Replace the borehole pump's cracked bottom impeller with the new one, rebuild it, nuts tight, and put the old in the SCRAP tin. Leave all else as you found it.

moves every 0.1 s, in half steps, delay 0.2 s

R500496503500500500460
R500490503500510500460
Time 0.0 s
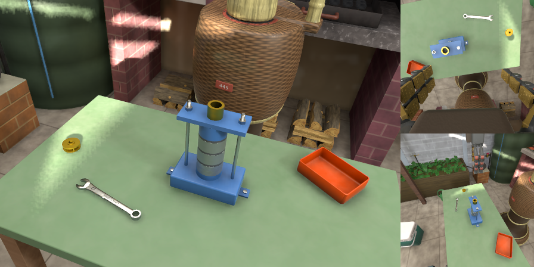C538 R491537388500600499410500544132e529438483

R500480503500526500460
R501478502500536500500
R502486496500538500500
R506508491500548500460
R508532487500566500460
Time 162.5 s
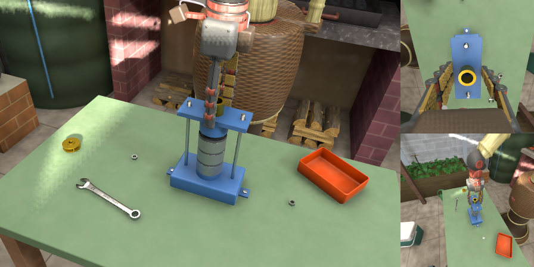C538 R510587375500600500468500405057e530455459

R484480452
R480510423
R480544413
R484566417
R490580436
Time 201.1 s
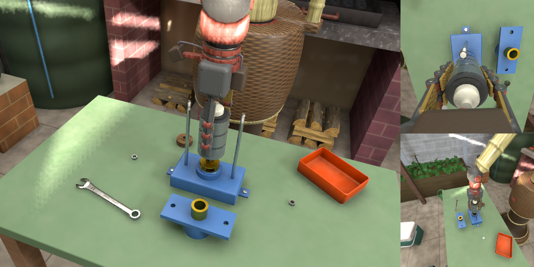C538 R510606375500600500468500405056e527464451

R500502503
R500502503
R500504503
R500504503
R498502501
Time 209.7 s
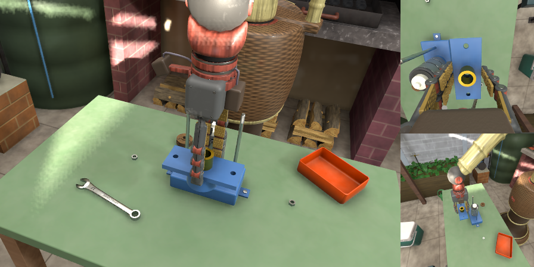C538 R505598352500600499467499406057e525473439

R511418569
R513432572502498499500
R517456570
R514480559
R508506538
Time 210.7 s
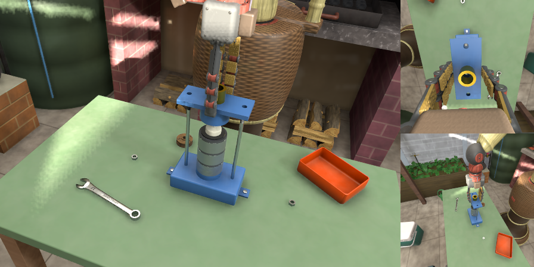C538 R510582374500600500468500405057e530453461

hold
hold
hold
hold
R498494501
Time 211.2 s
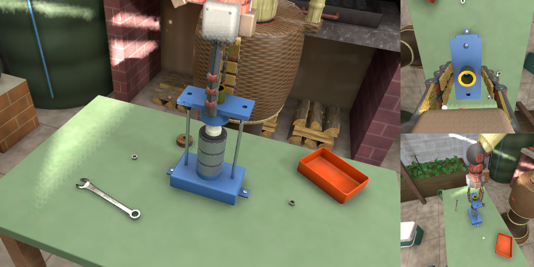C538 R510582375500600500468500405057e530453461

hold
hold
R500494503
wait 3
R500496503
R501500504
R501502504
R498504504
R497504502
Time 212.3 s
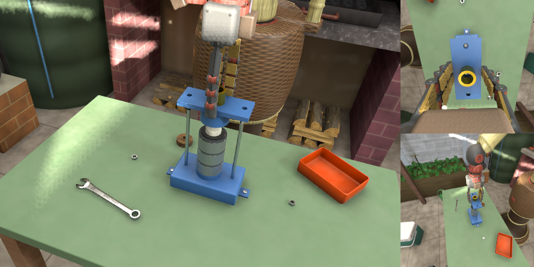C538 R510582375500600500468500405057e530454461

R500504503
R500502503
R500504503
R500504503
R500504503
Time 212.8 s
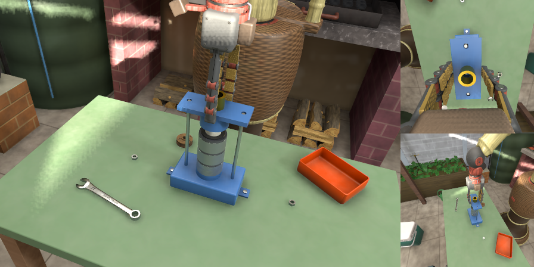C538 R510585375500600500468500405057e530455460

R500504503
R498504504
R498504504
R500504503
R500504503
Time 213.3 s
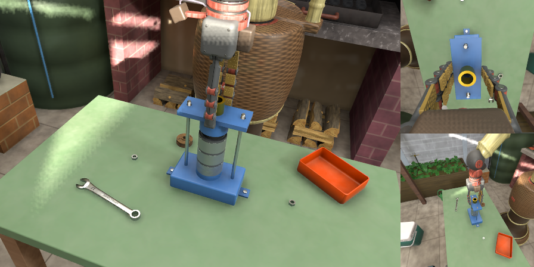C538 R510588375500600500468500405057e529456458

R500504503
R500504503
R500504503
R500494503
hold
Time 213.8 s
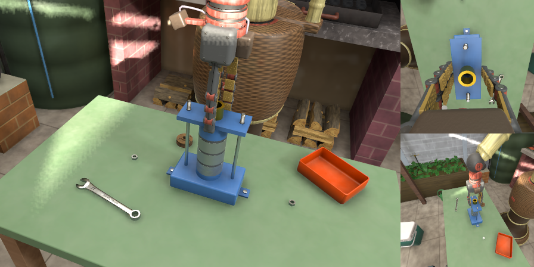C538 R510590375500600500468500405057e529457457

hold
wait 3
R498496504500500500516
hold
hold
R500496503
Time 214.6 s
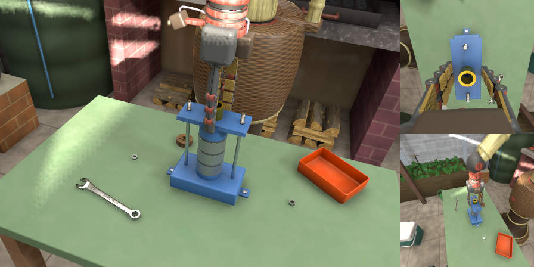C538 R510590375500600500468500405057e529457457

hold
hold
hold
hold
R500476503
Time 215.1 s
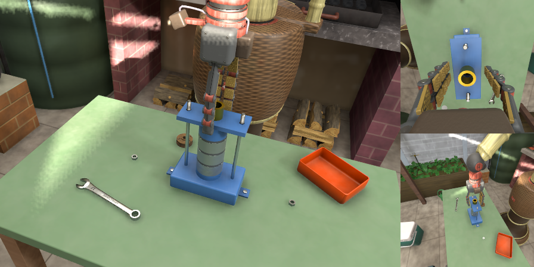C538 R510590375500600500468500405073e529457457

R498454504
R498438504
R504440505500500500460
R520450497500508500460
R540470490500518500460
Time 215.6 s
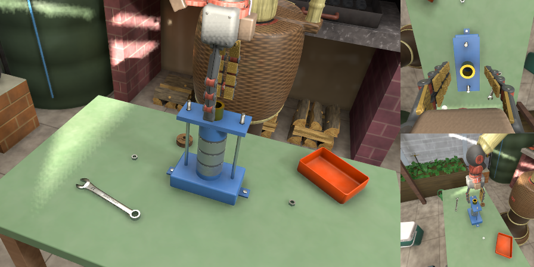C538 R510581375500600500468500405073e530454460

R567492483500526500500
R588506475500534500500
R597522476500538500460
R592534477500538500460
R585548480499538498500
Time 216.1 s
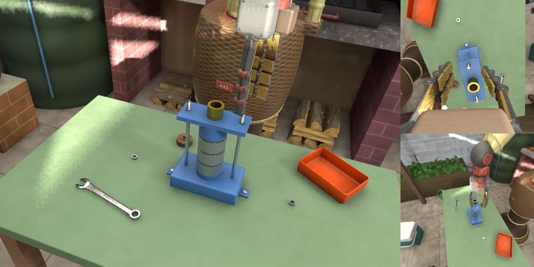C538 R526578370499600500447500415056e536452460

R577560480499538498500
R567574483499538498500
R557584486497538500500
R543592491497538500500
R532596493497538500500
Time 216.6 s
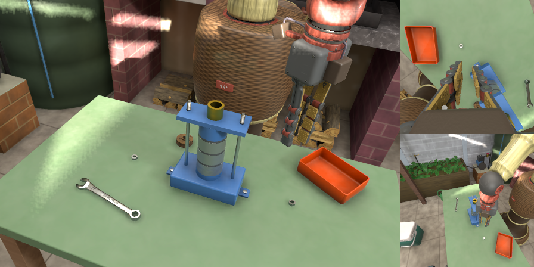C538 R548594364499600501421500439021e545460450

R522596496499536498500
R514594499499534498500
R507576500497528500500
R502558503497522500500
R500530503497512500500
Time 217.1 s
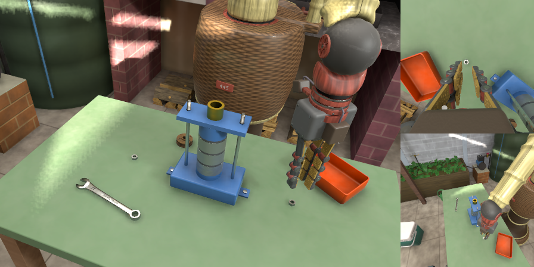C538 R555620362499600501405500468021e550475438

R497514502499506498500
hold
hold
hold
hold
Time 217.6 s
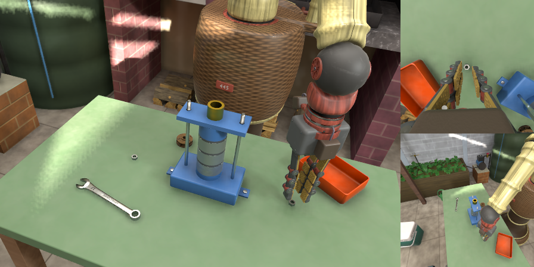C538 R555627362500600500403500476021e550480435

R501514504
R501530504
R501532504
R501520502500500500488
R500508503
hold
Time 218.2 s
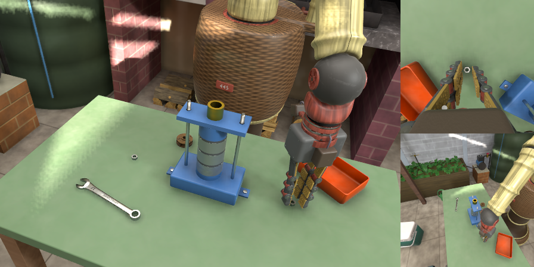C538 R556632362500600500403500476021e550483433

hold
hold
R500496503
hold
hold
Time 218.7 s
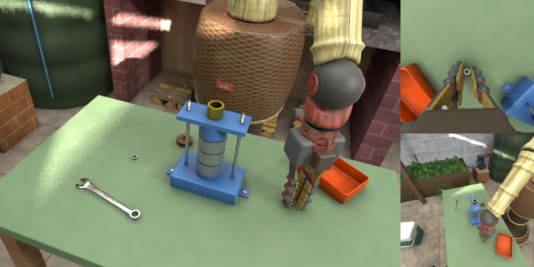C538 R556634362500600500403500476013e550485432

hold
hold
R500480503
R498460504498502501500
R494434505498510501500
R486416508500518500500
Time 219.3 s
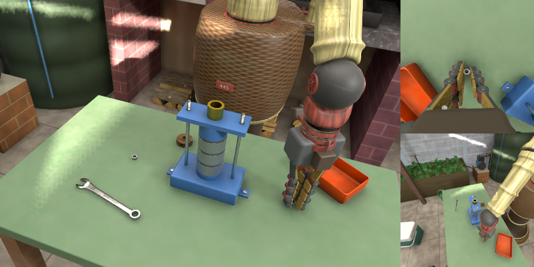C538 R556633362500600500403500476012e550484432

R476402508502522499500
R468400511502524499500
R458400511500526500500
R453402514501526502500
R449404515503526500500
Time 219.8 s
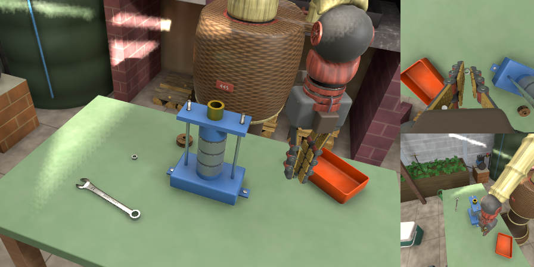C538 R551611363500600499400500491012e547470442

R443406517503526500500
R437410516500524500500
R436416517500524500500
R435426520501524502500
R439440518501520502500
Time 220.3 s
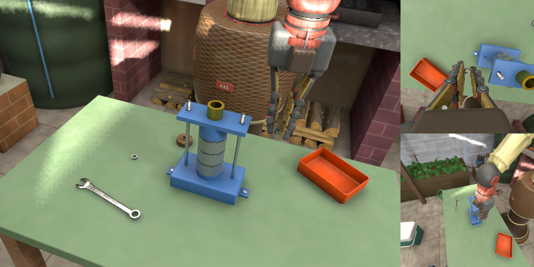C538 R537587367500600499401500515012e541457455

R451466514501514502500
R464486509500510500500
R480502507500506500500
R491504504500504500500
R498504504
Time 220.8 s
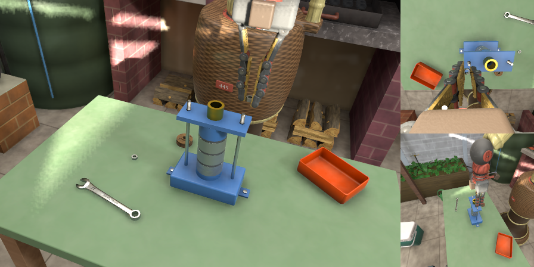C538 R523575370500600500405500530012e536452461

hold
R501496504
hold
hold
hold
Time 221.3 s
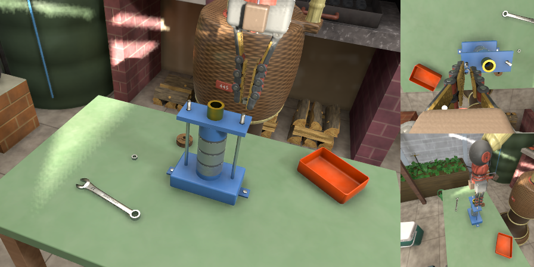C538 R522576370500600500405500532012e535452461

R498500501
R500504500
R500506500
R498506501
R500506503
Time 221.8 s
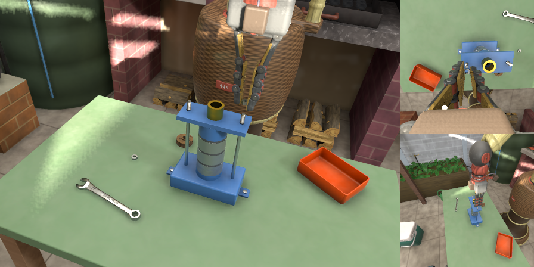C538 R522577370500600500405500532012e535452461

R500506503
R500506503
R498506504
R498506504
R500508503
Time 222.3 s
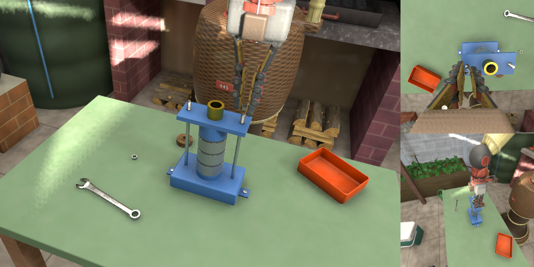C538 R522579370500600500405500532012e535453459

R500508503
R500508503
R500506503
R498506504
R500496503
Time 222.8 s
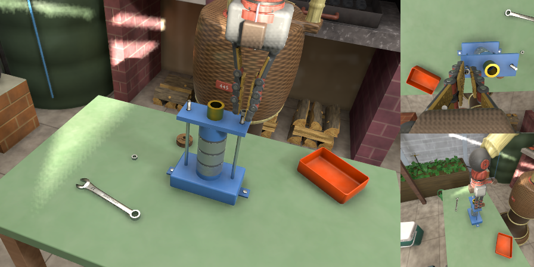C538 R522582370500600500405500532012e535454458

hold
hold
hold
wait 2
R498486504
R499476506
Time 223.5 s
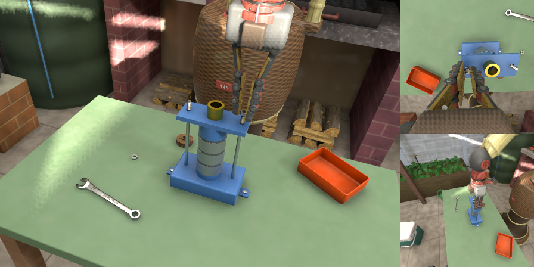C538 R522582370500600500405500532012e535454458

R499468506
R499470506
R498476504
R498486501
R498492501
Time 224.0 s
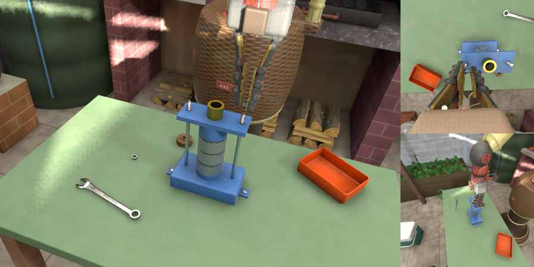C538 R522577371500600500405500532012e535452461

hold
hold
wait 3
R501496504
hold
hold
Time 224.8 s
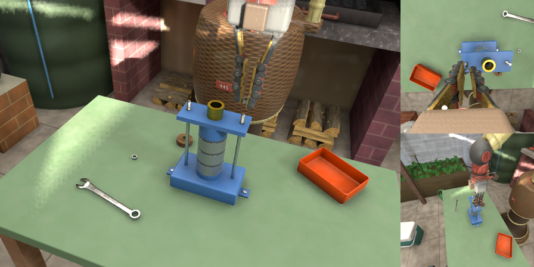C538 R522576370500600500405500532012e535452461

hold
R498500504
R498504501
R498506501
R498506501
R500506503
